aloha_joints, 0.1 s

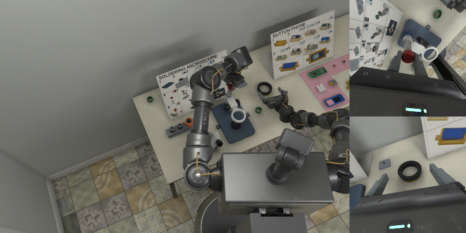R joints 59 24 -121 68 30 -33 -88, 699 -177 66, 89 24 -39, 25 -97 0, 110. L joints 102 -1 -120 61 -69 25 102, 622 75 271, -1 1 -100, -78 -62 0, 31. Torso joints 827. Base. Camera -236 277 1704, 43 6 -90, 1 -100 -6
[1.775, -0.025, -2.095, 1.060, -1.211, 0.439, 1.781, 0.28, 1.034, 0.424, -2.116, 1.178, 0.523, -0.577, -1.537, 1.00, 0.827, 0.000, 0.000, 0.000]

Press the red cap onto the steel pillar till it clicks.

[1.767, -0.022, -2.094, 1.065, -1.207, 0.430, 1.784, 0.16, 1.035, 0.425, -2.116, 1.180, 0.524, -0.578, -1.538, 1.00, 0.827, 0.000, 0.000, 0.000]
